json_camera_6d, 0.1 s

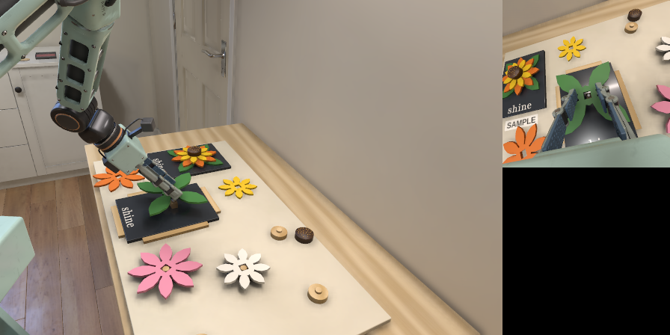R -200 44 869, 50 56 66, 45 48 -75, 44. Base. Camera 574, 6 -86 -50
{"arm": {"position": [-0.200, 0.044, 0.869], "rotation": [0.738, -0.674, 0.012, 0.452, 0.482, -0.750], "gripper": 0.044}, "base": [0.000, 0.000, 0.000]}

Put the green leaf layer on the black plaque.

{"arm": {"position": [-0.200, 0.046, 0.870], "rotation": [0.738, -0.675, 0.012, 0.453, 0.482, -0.750], "gripper": 0.035}, "base": [0.000, 0.000, 0.000]}
